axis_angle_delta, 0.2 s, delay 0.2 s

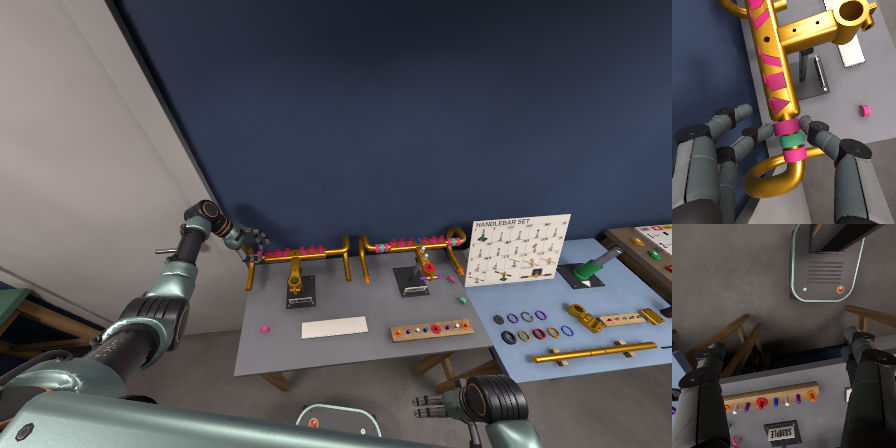R 204 -270 944, -2 2 -100, -6 100 2, 126, tips 0 -75 146, 12 74 147, -12 74 147. L 579 334 1028, 11 -49 -87, -98 7 -16, 38, tips 0 25 147, 12 -42 147, -12 -18 146. Base. Head 6 47. Camera 132 9 1693, 68 7 -73, 11 -99 0

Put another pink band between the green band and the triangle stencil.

right position: 0.0 0.0 0.0; index: 0.0 0.0 0.0; middle: 0.0 0.0 0.0
left position: 0.0 0.0 -1.3; rotation: -0.07 -0.42 -0.90 1.1; gripper: 2.3; thumb: 0.0 -0.3 -0.1; index: 0.0 0.0 0.0; middle: 0.0 0.4 -0.1
base: 0.0 0.0 0.0
